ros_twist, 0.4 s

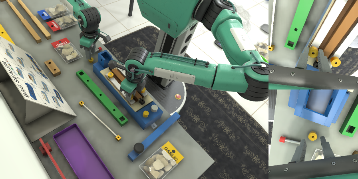R 472 -117 57, 0 0 -100, 92 39 0, 36. L 524 196 95, -1 0 -100, -98 -17 1, 23. Base. Camera 966 497 854, -50 -33 -80, -68 72 13

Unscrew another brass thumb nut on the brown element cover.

right_twist: {linear: {x: 0.000, y: 0.000, z: 0.000}, angular: {x: 0.00, y: 0.00, z: 0.00}}
right_gripper: {position: 0.036}
left_twist: {linear: {x: 0.000, y: 0.000, z: 0.000}, angular: {x: 0.00, y: 0.00, z: -1.00}}
left_gripper: {position: 0.036}
cmd_vel: {linear: {x: 0.000, y: 0.000}, angular: {z: 0.000}}
